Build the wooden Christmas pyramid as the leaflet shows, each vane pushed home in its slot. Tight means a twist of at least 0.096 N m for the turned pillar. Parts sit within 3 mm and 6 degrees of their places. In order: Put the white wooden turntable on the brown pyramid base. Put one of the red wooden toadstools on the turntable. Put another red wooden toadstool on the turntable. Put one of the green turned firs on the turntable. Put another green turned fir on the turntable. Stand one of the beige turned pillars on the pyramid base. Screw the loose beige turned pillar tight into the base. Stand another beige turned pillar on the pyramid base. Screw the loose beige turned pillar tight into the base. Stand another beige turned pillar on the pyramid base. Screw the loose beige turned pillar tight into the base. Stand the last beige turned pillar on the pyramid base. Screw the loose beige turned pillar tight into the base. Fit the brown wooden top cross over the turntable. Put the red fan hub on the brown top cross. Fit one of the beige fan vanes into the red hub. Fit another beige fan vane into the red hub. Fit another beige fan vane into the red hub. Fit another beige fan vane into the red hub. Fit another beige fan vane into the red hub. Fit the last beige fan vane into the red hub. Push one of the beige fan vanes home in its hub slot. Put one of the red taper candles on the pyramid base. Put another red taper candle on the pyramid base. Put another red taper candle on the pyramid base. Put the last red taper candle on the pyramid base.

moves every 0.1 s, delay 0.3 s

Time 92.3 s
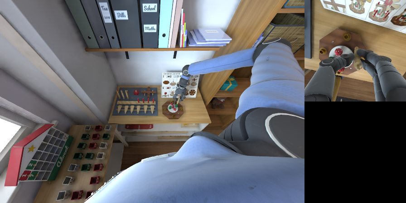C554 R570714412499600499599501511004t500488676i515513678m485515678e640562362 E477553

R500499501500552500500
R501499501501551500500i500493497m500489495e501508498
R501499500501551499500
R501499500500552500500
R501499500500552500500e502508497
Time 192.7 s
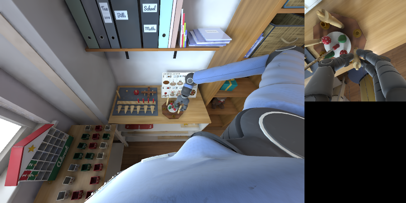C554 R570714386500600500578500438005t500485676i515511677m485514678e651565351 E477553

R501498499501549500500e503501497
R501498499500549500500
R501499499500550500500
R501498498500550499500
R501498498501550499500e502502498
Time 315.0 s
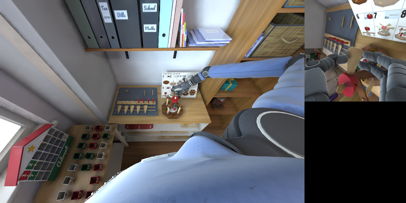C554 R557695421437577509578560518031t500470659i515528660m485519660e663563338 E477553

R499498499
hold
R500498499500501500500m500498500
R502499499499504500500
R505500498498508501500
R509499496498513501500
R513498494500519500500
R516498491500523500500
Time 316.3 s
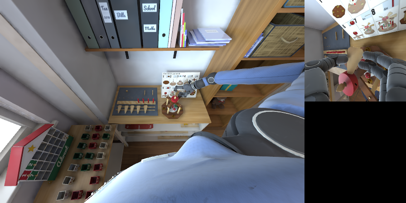C554 R566695419446577533577561483031t500470659i515528660m485519661e671561327 E477553

R510498485501524500500
R507498486501520500500i500494498
R504498489500514500500
R502499492500508499500t500504498i500496499m500498499
R500499496500504499500t500501500i500499500m500499500
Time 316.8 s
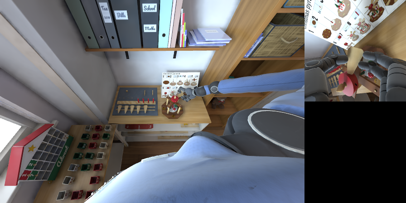C554 R574695412467577555560562449031t500470659i515529660m485519661e676559319 E477553

Rt500499500i500501500m500501500
Rt500497500i500503500m500503500
Rt500496500i500504500m500504500
R500498498t500495500i500506501m500508500
Rt500498500i500502500m500511500
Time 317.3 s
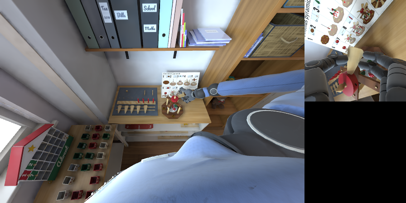C554 R575695410474577558554561443032t500470659i515529660m485519661e676560319 E477553

Ri500499500
R501497499t500499499i500500499m500507499
R507493499
R510489499i500501500
R505487497497500499500m500501500
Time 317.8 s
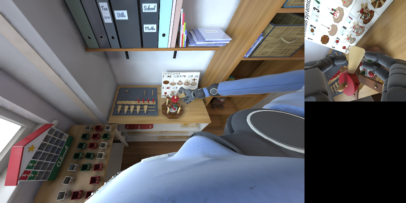C554 R576695410474577558554561443044t500466659i515533660m485531661e676560319 E477553

R494485494494499497500
R478480490492496492500
R464476487492491488500t500500501
R451474484492487484500e476506543
R445475483493484483500e464506556
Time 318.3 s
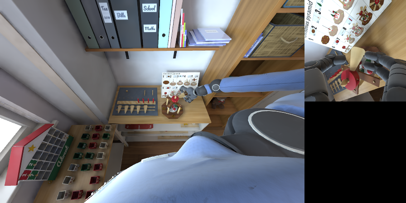C554 R576689408476581553557556440047t500465658i515533660m485533660e677557316 E477553

R440480485493482484500e456508564
R437487486492481485500e447517567
R436496491492483488500
R438507495493486491500
R437511500494489493500
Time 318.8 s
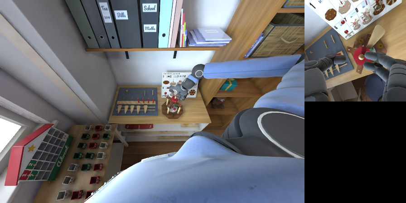C554 R551679400486592538583532454047t500465659i515533660m485534660e664561337 E477553

R437515502494492495500
R438519504495494496500e436516542
R440523505496496497500e436516536
R443528507497496497500e438518530
R448534506496494496500
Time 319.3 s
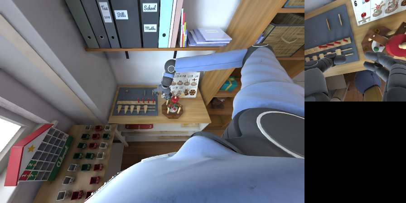C554 R519685399492597524594515470047t500465659i515533660m485534660e632570367 E477553

R454540506495490496500
R461546505494486496500
R471549504494483496500e460531505
R479549503494482497500e467531501
R487545502495482498500
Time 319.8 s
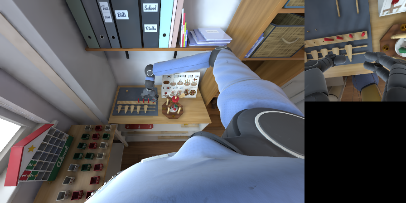C554 R493704403497599514598506481047t500465659i515533660m485534660e599580383 E477553

R493539501496482499500
R497530500496485500500
R499524499497489500500
R500515500499494500500
R500510498
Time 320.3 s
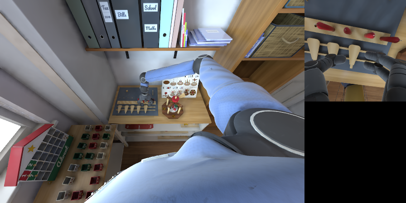C554 R484728405499600503599501513047t500465659i515533660m485534660e581593384 E477553

R500504498
R500501498500500500500
hold
hold
R499502499
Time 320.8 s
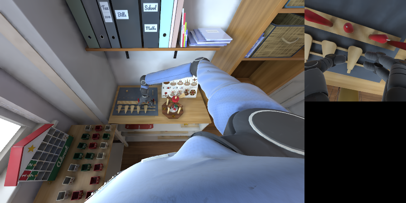C554 R484735405499600500598501521047t500465659i515533660m485534660e577597384 E477553

R499506499
R499508498
R500508499
R500507499
R500505499
R499502499
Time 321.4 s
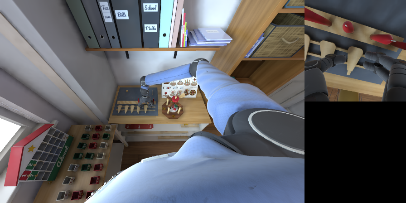C554 R484737405499600500598501521047t500465659i515533660m485534660e576598383 E477553

Rt500503500i500496500m500496500
Rt500504500i500495500m500495500
Ri500495500m500495500
Rt500506500i500495500m500495500
Ri500495500m500495500
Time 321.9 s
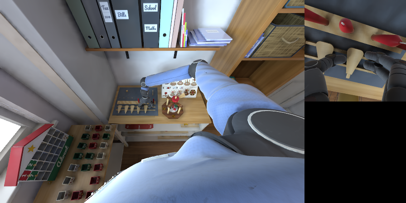C554 R484740405499600500598501521046t500465659i515533660m485533660e576600383 E477553

Rt500499500i500500499m500495500
Ri500500499m500495500
Rm500495500
Rm500495500
Rm500495500
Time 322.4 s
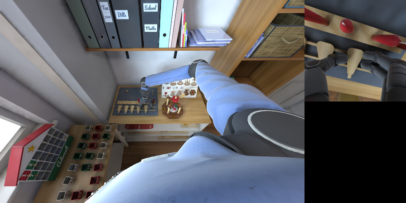C554 R484740405499600500598501521035t500469660i515528661m485525660e576600383 E477553

Rm500495500
Rm500495500
Rt500504499m500500499
Rt500506498i500498500m500499499
Rt500506498
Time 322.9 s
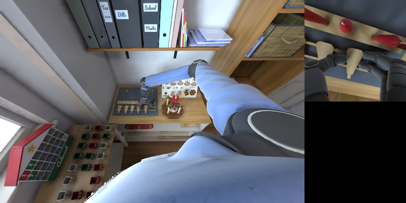C554 R484740405499600500598501521034t500467659i515529660m485518660e576600383 E477553

Rt500505499i500497500m500497499
hold
Ri500497499
Rm500496498
R500496499
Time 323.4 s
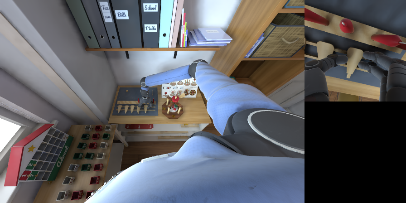C554 R484740405499600500598501521032t500469659i515529660m485519660e576600383 E477553

R500492499
R500487499
R500483499500501500500i500497499
R501473499499501502500
R504462500498502503500
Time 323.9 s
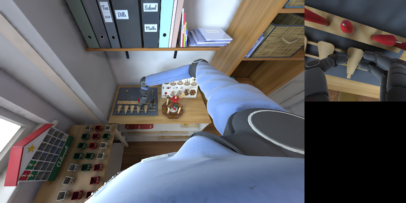C554 R484738405499600500598501521032t500470659i515528660m485519660e576599383 E477553

R511450503498501505500
R519443506498500507500t500505498i500496499m500495498
R532446510499499510500t500506498
R543453514500498511500
R552465516501498511500t500506497e572477474
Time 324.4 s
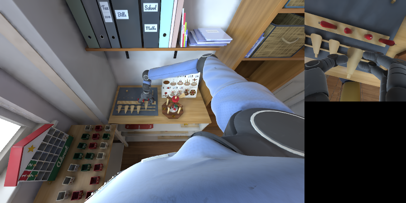C554 R487720406493600499598507519032t500470659i515528660m485519660e586591384 E477553

R555473518502498512500m500495497e570480469
R558479519502500513500
R560482520500502513500
R561486521499504513500
R561490522498506514500
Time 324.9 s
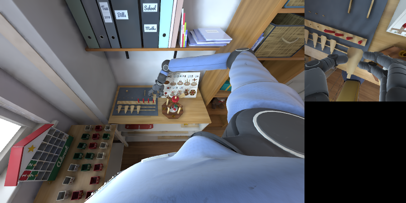C554 R511700414474596501594526522031t500470659i515528660m485519660e620577373 E477553

R559495520497506514500
R554498518497504513500
R546500515499502512500e521496479
R538501512500501511500e515497484
R528501506502499510500
